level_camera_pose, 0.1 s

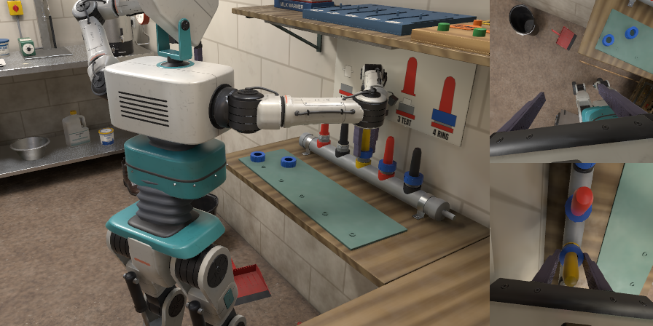R 393 611 1419, 0 100 0, -87 0 -49, 53. L -218 393 1567, 0 100 0, 85 0 -53, 128. Base. Camera 718, 0 42 91, 100 1 0
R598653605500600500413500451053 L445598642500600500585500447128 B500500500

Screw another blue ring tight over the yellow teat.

R598653605500600500401500489064
